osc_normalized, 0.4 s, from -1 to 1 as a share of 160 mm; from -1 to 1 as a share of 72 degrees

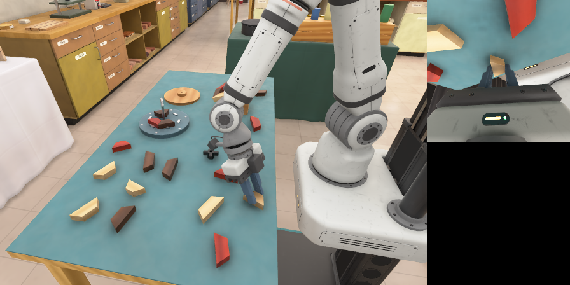R 294 175 24, -39 19 -90, -44 -90 0, 27. Base. Camera 313 629 513, 16 -79 -59, -98 -19 0

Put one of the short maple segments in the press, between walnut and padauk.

[0.061, -0.011, 0.137, 0.000, 0.001, -0.014, 0.99, 0.000, 0.000, 0.000]
